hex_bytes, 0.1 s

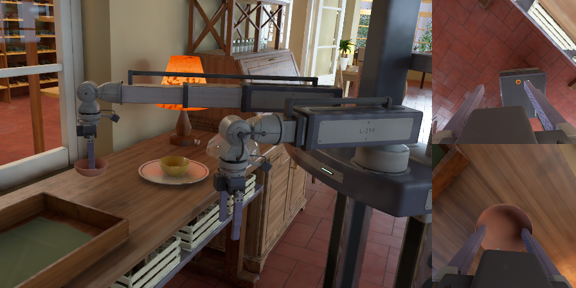R -387 478 1257, 0 100 0, -31 1 95, 70. L 56 478 881, 0 100 0, -31 0 95, 80. Camera 586, 2 30 96, 100 -5 0

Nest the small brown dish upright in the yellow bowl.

76083480080080080018E800800800800800800000
